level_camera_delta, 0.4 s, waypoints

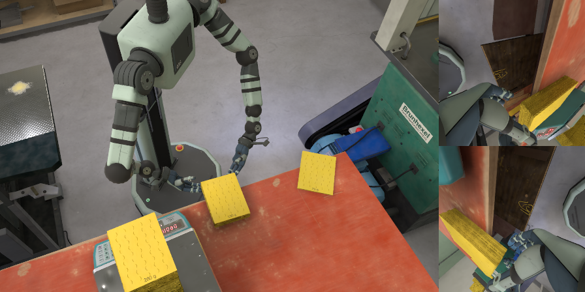R -95 1335 730, 96 -23 -12, 23 97 -4, 78, tips 12 -6 104, 18 84 105, 3 85 105, -11 85 102. L 54 1339 794, -46 -25 -85, 12 -97 22, 77, tips 13 6 105, 17 -81 107, 4 -85 105, -11 -85 102. Camera 1352, 0 83 56, 100 0 0

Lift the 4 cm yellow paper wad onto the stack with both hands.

R535493476t500500500m500500500 L496490453500501500501t500501500i500497499m500500500r500500500
